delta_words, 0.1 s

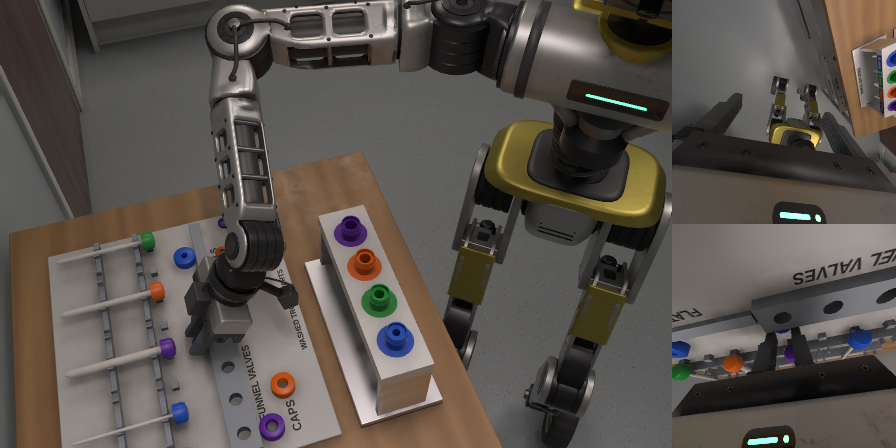R -204 884 485, -47 87 -15, 31 0 -95, 21. L 414 528 417, 0 100 0, -93 0 37, 110. Base. Camera 910, 0 79 62, 100 0 0

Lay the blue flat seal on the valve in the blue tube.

R up 4 ccw 1 close 1 B500500500
